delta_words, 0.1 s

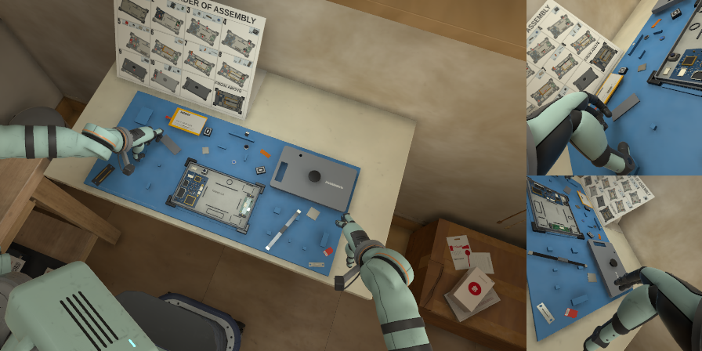R 218 872 177, 0 100 -1, -15 1 99, 81, tips 13 -10 103, 18 89 104, 3 90 105. L -276 955 448, 1 100 -1, -61 0 -80, 29, tips 13 -10 91, 13 -68 92, 6 -37 62. Base. Camera 996, 3 93 36, 100 -3 0

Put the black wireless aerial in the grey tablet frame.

R right 0 tipaway 0t500500500i500500500 L left 39 down 1 away 13 ccw 20 tipleft 1 close 1t500500500i500501500m500500500 B500500500
